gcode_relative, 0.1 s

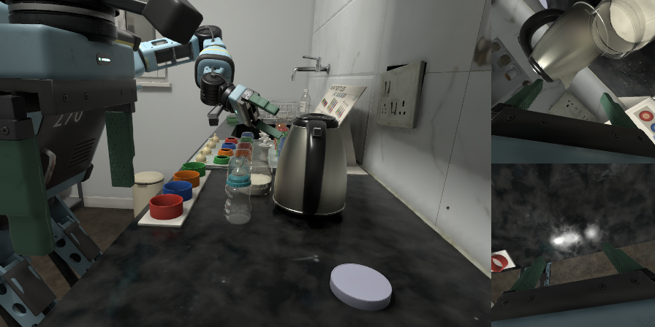R 396 -464 180, 0 0 -100, 0 -100 0, 110. L 566 62 172, 83 -44 -36, 15 78 -61, 110. Base. Camera 534 -680 276, -5 96 -27, 100 6 3

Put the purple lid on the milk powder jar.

T2 G91 G1 X-10.0 Y0.0 Z-3.0 A4.3 B-3.3 C-4.6 S110.0
